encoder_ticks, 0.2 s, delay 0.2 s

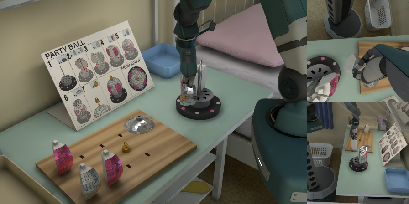R joints 54 27 115 38 -147, 300 -387 208, 3 -60 -80, -4 80 -60, 0, tips 18 49 120, 17 71 108, 6 44 75. Torso joints 691. Base. Camera 351 734 833, 5 -84 -55, -100 -5 -1
2665,2354,3358,2480,377,0,18,49,120,17,71,108,6,44,75,691,0,0,2048

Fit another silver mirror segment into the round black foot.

2741,2382,3324,2486,371,0,18,54,117,17,68,108,6,44,75,691,0,0,2048
